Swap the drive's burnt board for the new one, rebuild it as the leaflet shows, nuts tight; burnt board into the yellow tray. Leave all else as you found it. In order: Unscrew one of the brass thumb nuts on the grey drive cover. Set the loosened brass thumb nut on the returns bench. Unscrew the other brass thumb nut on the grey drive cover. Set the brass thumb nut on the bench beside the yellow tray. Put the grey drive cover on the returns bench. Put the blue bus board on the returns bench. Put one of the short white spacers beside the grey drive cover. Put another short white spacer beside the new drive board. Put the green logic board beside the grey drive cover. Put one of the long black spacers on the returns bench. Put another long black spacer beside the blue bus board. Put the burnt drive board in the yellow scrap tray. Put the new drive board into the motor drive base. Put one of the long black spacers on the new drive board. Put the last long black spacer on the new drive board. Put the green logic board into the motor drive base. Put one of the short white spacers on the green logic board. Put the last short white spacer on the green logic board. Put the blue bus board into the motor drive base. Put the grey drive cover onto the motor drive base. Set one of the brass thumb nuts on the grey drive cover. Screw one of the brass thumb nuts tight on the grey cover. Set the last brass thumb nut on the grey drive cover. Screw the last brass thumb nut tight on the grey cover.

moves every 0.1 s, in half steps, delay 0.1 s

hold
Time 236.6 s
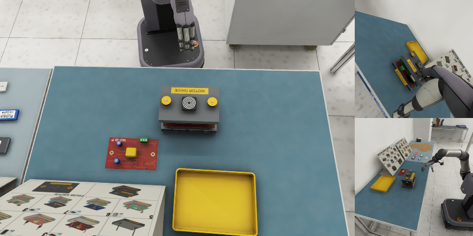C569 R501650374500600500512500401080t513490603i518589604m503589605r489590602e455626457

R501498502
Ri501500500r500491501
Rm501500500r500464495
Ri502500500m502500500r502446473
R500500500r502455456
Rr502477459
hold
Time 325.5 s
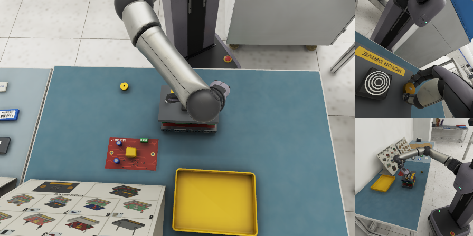C569 R518665327500600500552500586020t512523604i520556605m505555604r492536547e470613367

R501498502498588501500t501498500i500504500m500503500
R500500503498616501500t501497500i500504500m500504500
R500498503499632498500t501497500i500505500m500504500r500499502e393516563
R501498504499640498500i500503500m500504501r500499504
R503496503499642496500r500499506
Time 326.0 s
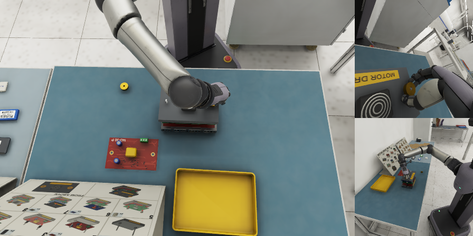C569 R517665327498600500595502532029t512518604i520561605m505560604r492535548e451614377

R505496503499638496500r500500506
R507494502499632496500r500500505e446524548
R507496502499628496500
R506496500499626496500
R506496500497628497500e504478502
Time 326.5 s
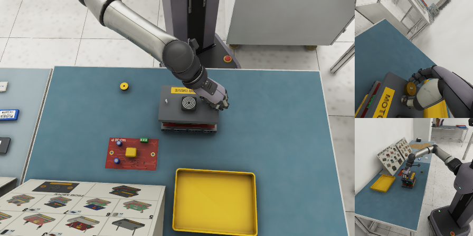C569 R517665327498600501586502449032t512517604i520562605m505562605r492534555e441617385

R503496500496632498500
R502496499496638498500
R503496497496642498500
R503496497496644498500
R504496499496644501500e623424453
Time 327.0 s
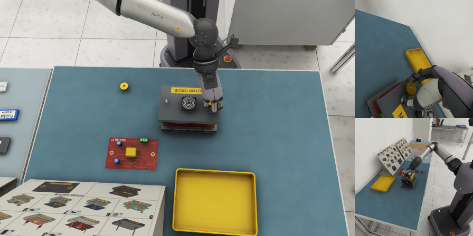C569 R517665327499600502511502401032t512517604i520562605m505562605r492534555e448607383

R503496500496646501500
R503498500496646501500
R504498502498640501500e616484462
R503498503498628501500
R504498505498604501500
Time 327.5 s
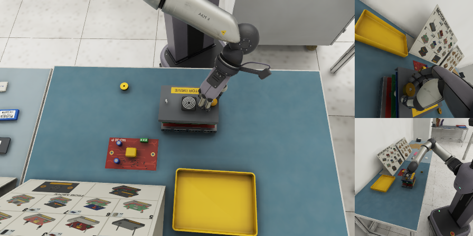C569 R517665327500600501416500446032t512517604i520562605m505562605r492534555e476596373

R503498503498566501500
R503498503
hold
hold
hold
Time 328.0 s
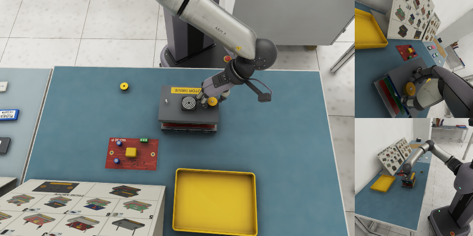C569 R518665327500600500402500481032t512517604i520562605m505562605r492534555e482596371

Rt500503500i500497500m501497500
Rt500505500i500495500m501495500
Ri500495500
Rt500505500i500495500m500495500
Rt500504500i500494500m500499500
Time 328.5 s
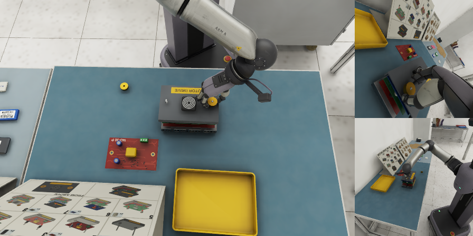C569 R518665327500600500402500481024t512521604i520558606m506558606r492534555e482596371

Rt500501500i500498500m500499500
Rt501507498i499496498m499496498r500500499
Rt501513496i499493497m499493497r500500497
Rt501512497i499494498
R501498502500492500500i499493498m500494498
R501496502500480500500r500500498e484502503
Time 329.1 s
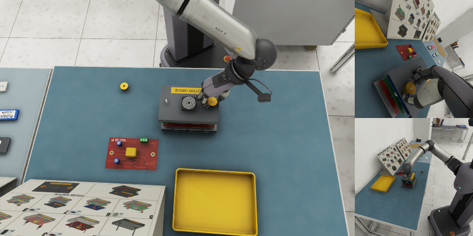C569 R518665327500600500402500481020t512523604i520556605m505556605r492534553e482596371

R501496502500450500500t501511497r500500498
R501496502500418500500t501512497r500500498
R501498502500390500500i499492498m500494498r500500498e416500526
R501498502500370500500r500500498
R501498502500362500500t502514496i499492498m500493498r500501498
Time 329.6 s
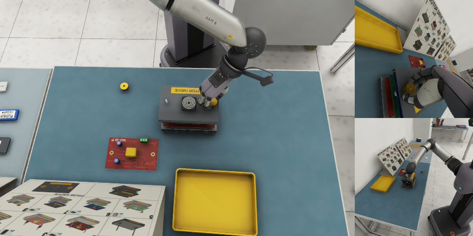C569 R518665327500600501422500438020t512523604i520556605m505555605r492534550e475595373

R503498503500358500500t502517495i499492498r500501498e368550544
R503498503499356498500
R503498503499354498500r500501499
R503498503497358500500i499491498r500501499
R504498502497362500500
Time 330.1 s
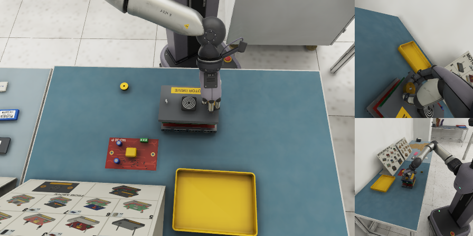C569 R517665327500600502510502401019t513523604i520556605m505555605r492535548e450605382

R504498502497366500500
R504498502499370498500
R504498502499372498500e498524494
R501498502499370498500
R501498502499368498500
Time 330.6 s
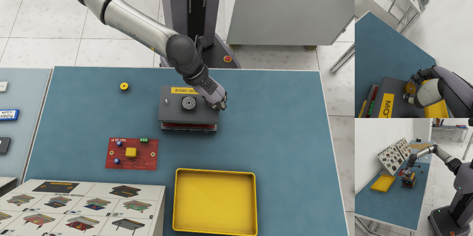C569 R517665327499600501586502448019t512523604i520556605m505555605r492536547e441617386

R504498502499362498500
R504498502500358497500
R504498502502354496500e596488431
R504498505502356496500
R504498505502366496500
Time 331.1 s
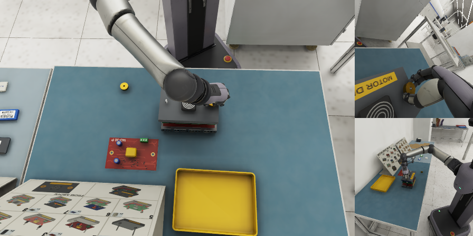C569 R517665327499600500587501550019t512524604i520556606m505555605r492536547e457614373

R504498505500386497500
R504498505502424499500
hold
hold
hold
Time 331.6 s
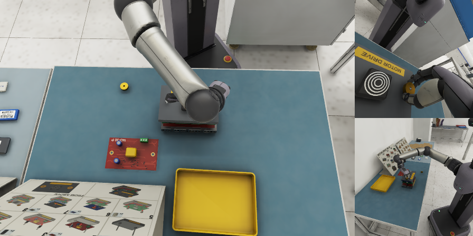C569 R518665327500600501551499586019t513523604i520555605m505555605r492536547e469614367

hold
R501498504498502501500t501516495
R501498504498512501500t500508498i499496499m500497499
R501498504498526501500t500499500i500501500m500501500
R500498503498558501500t500499500i500502500m500502500
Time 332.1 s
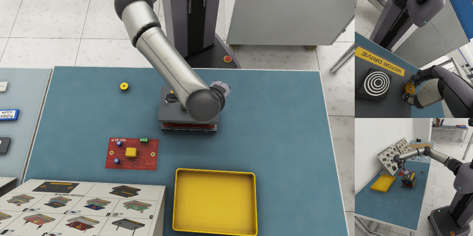C569 R518665327500600501553499585020t512522604i520555605m505554605r492536547e470613367

R501498502497588500500t501498500i500504500m500503500
R500498503499616498500t501497500i500504500m500504500
R500498503499632498500t501496500i500505500m500506500r500499502e393516563
R501498504499640498500r500498505
R503496503500642497500t500498500r500498506
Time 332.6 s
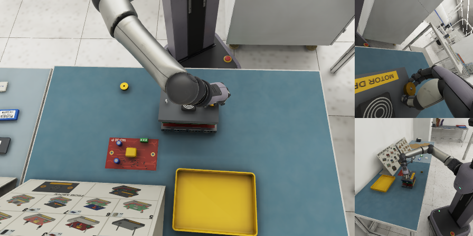C569 R517665327498600500597502522031t513517605i520561605m505561605r492535549e451614377

R505496503499638496500r500499505
R505496503499632496500r500500504
R507496502499628496500e468514531
R507496502499626496500e486504515
R506496500497628497500
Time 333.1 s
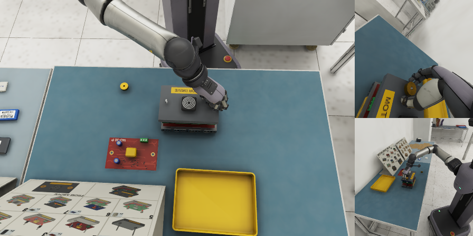C569 R517665327498600501576502435033t513516605i520562605m505562605r492534555e440617386

R503496500496632498500e528456486
R503494497496638498500
R503494497496642498500
R503496497496644498500e606412454
R502498499496646501500
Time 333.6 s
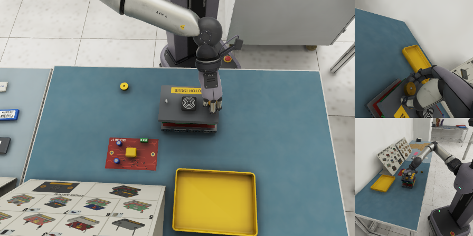C569 R517665327500600502501502400033t513516605i520562605m505562605r492534555e448608382

R503498500496646501500e626444453
R503498500496646501500
R504498502498640501500
R503498503498628501500e597498468
R504496505498604501500
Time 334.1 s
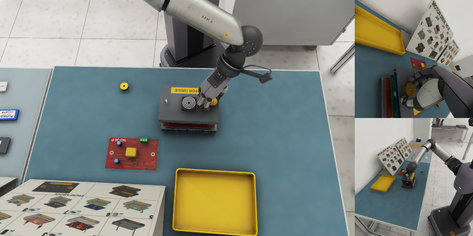C569 R517665327500600501416501446033t513516605i520562605m505562605r492534555e472596374

R504498505498566501500
R503498503
hold
hold
hold
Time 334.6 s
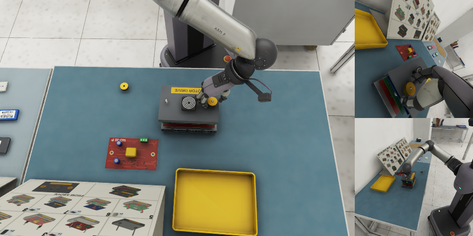C569 R518665327500600500402500481033t513516605i520562605m505562605r492534555e482597371

Rt500503500i500497500m500498500
Rt500505500i500494500m500495500
Rt500505500
Rt500505500i500494500m500495500
Rt500505500i500498500m500495500
Ri500499500m500495500
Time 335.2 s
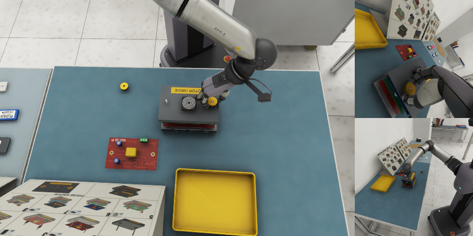C569 R518665327500600500402500481022t513522605i521557606m505556606r492534555e482597371

Rt500503499i499497499m500499499
Rt501509497i499493498m500497498r500500499
Rt501512496i499491497m500495497r500500497
R501498502500492500500i499492498
R501498502500478500500t501512497
R501496502500450500500r500500498e465498509
R501496502500418500500t501512497i499492498m500495499r500500498
R501496502500390500500t501513497i499491498r500500498
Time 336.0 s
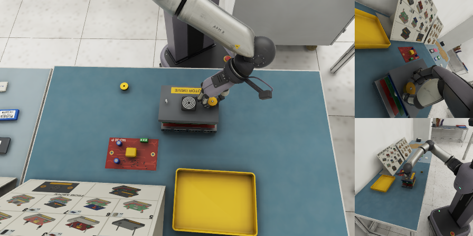C569 R518665327500600500404500470020t513523604i520556605m505556605r492534552e480597371

R501498502500372500500r500500498e396512533
R501498502500362500500t502515496m500494498r500500498
R503498503500356500500t502517495i498491498r500501498
R503498503500354500500r500501498
R504498505499354498500i498491497e382594548
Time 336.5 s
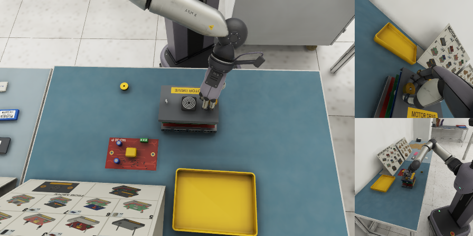C569 R517665327500600501470501405020t513522604i520555606m505554605r492535548e454602380

R503498503499358498500r500501499
R503498503497362500500
R503498503497368500500
R503498503497370500500
R501498502499372498500
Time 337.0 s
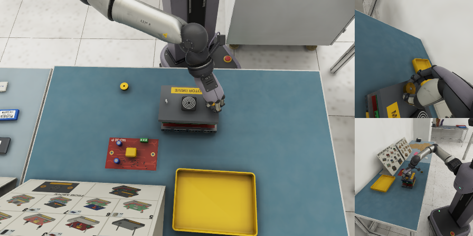C569 R517665327499600501562502422019t512523604i520556606m505555605r492536547e440617386

R501498502499370498500
R503498500500368497500
R503498500500364497500
R504498502500358497500
R504498502500354497500e596488431
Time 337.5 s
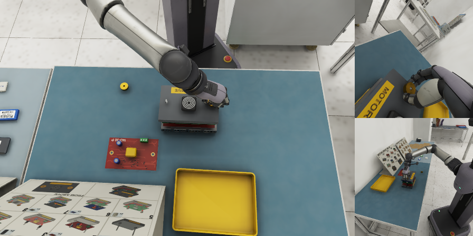C569 R517665327498600501600502502019t512524604i520556606m505556605r492536547e449614378

R504498505500356497500t503515495i499489497m500493497
R504498505502368496500
R504498505502386496500
R504498505502424499500
hold
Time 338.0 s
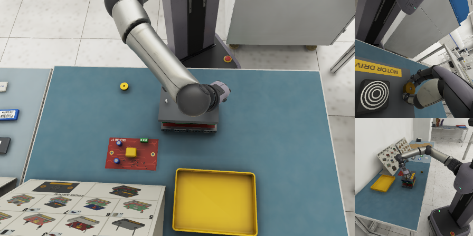C569 R518665327500600500565500576019t513523604i521555605m505555604r492536547e465613368

hold
Rt501517495i498491497m500495498
hold
hold
R500498503500506500500t500508498i500496499m500498499
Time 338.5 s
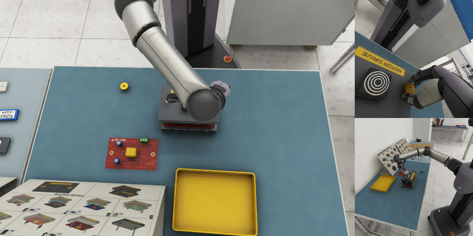C569 R518665327500600500550500586019t513522604i520555605m505554604r492536547e470613367

R500498503500516500500t500499500i501500500m500501500
R500498503500544500500t500498500i500502500m500502500
R500498503498576501500t500497500i500503500m500503500
R500498503498606501500t501497500i500504500m500504500
R500498503499626498500t501496500i500506500m500505500r500499502
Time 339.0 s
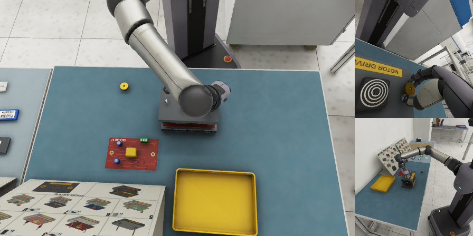C569 R517665327499600500578501563026t513519604i520558605m505557604r492536547e461613371

R501496502499638498500t500498500i500504500r500499504e394520567
R503496503500642497500m500503501r500499504
R505496503499640496500r500499505
R505496503499634496500r500499504
R507496502499630496500r500499504
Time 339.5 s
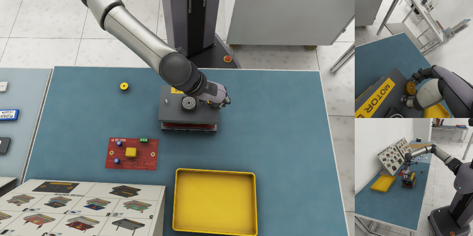C569 R517665327497600500598503481032t513517604i521562605m505562605r492534552e445616381

R507496502499626496500i499500500e477510523
R504496502497626497500
R503496500497630497500
R502494499496636498500
R503496497496640498500e573416465
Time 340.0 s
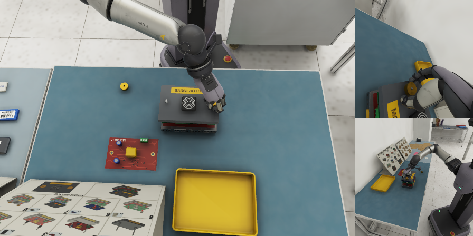C569 R517665328499600502547502412032t513517604i520562605m505562605r492534555e441616386

R503496497497644500500
R503496497496644501500
R503498500496646501500e628434454
R504498502496646501500
R504498502496644501500e620478458
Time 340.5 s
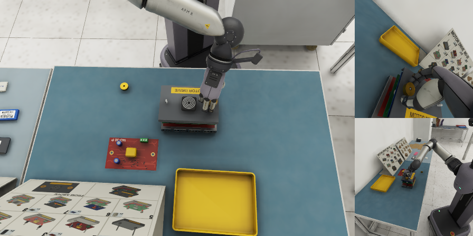C569 R517665327500600501450501413032t513517604i520562605m505562605r492534555e460598378

R504498502498632501500
R503498503498616501500
R504498505498580501500
R503498503498546501500
hold
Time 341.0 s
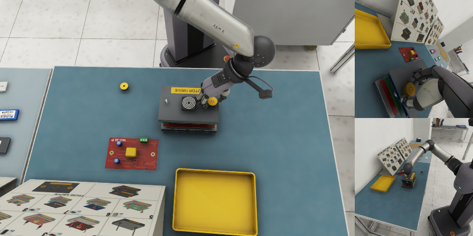C569 R518665327500600500403500476032t513517604i520562605m505562605r492534555e480596371

R501498502500506500500
hold
hold
Rt499505500i500495500m500495500
hold
R500498503i500495500m500495500
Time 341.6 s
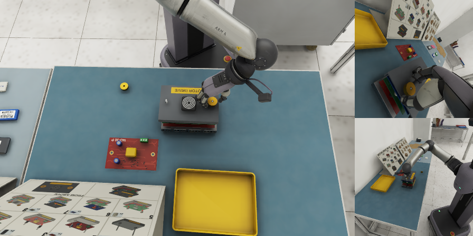C569 R518665327500600500402500481026t512520604i520559605m505559605r492534555e482596371

Rt500504500i500495500m500495500
Rt500504500i500499500m500499500
Rt500499500i500499500m500499500
Rt501505499i500496499m500497499r500500499
Rt501512497i499492498m500493497r500500498
Rt502517495i499490497m500491496
Rr500500497
R501498502500494500500t502516495i499490497m499491497
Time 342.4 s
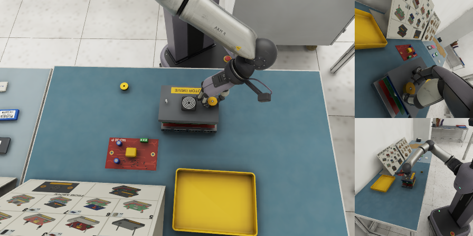C569 R518665327500600500402500481020t512523604i520556605m505555605r492534554e482596371

R501498502500484500500r500500498e487504501
R501498502500462500500r500500498
R501498502500432500500m500492497r500500498
R501498502500402500500e429498522
R501498502500378500500r500500498
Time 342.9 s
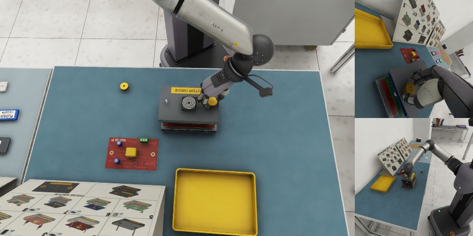C569 R518665327500600500407500464019t513523604i520556605m504555605r492534551e479596372

R501498502500364500500
R503498500499358498500e374542542
R504498502499356498500t501517495m500493498r500501499
R504498502499356498500
R504498502498356501500e394594546
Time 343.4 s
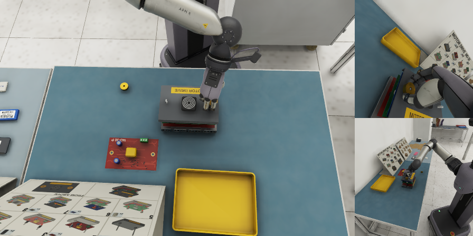C569 R517665327500600501472501404019t513523604i520555605m505554605r492534549e456601379

R504498505497360500500
R503498503497364500500m500493497r500501499
R503498503499368498500
R503498503499372498500
R503498503499372498500
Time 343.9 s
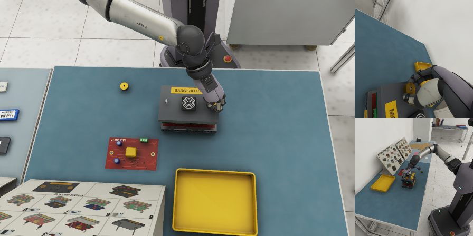C569 R517665327499600501564502423019t511523604i520555605m505555605r492535547e441617386

R501498502499370498500
R503498503500366497500
R503498503500360497500t504516495m500492497r500501499
R503498503500356497500
R504498505502354496500e607488427
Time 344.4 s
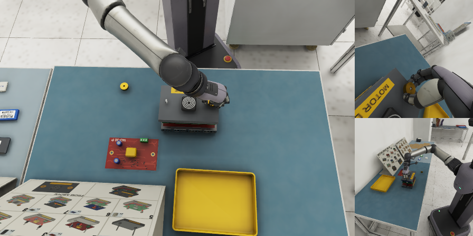C569 R517665327498600500599502513019t512524604i520556605m505555605r492536547e451614377

R504498505503360497500
R504498505503374497500
R504498505502408499500
R502498506502446499500
hold
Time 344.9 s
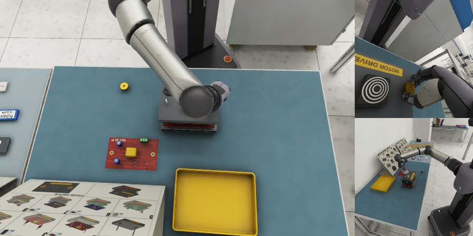C569 R518665327500600500559500581019t513523604i520556605m505554605r492536546e467613368

R501498504
hold
hold
R501498504498512501500t500511497i499494498m500496498
R501498504498528501500t500503500i500499500m500499500
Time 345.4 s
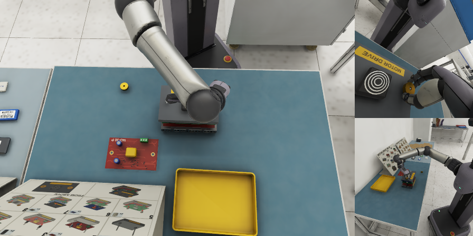C569 R518665327501600500550499587019t513523604i520555605m505554605r492536546e470613367

R500498503498558501500t500499500i500501500m500501500
R500498503500588500500t501498500i500503500m500503500e424504535
R500498503500616500500t501497500i500504500m500504500
R500498503500632500500t501496500i500505500m500506500r500500501
R503496503499640498500m500506500r500499504e395520571
